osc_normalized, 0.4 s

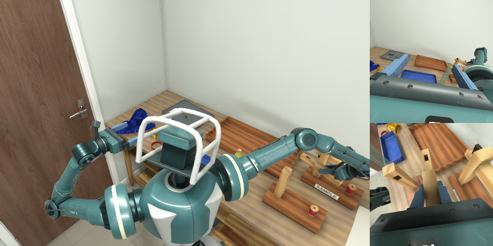R 21 -713 1071, 72 17 -67, 23 -97 0, 32. L 303 103 1326, 41 -91 -7, -91 -41 6, 110. Base. Camera -486 163 1944, 75 -27 -61, -34 -94 -1

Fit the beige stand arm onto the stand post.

[-0.353, 0.339, -0.234, 0.010, -0.003, 0.302, 1.00, 0.000, 0.000, 0.000, 0.000, 0.000, 0.000, -1.00, 0.000, 0.000, 0.000]
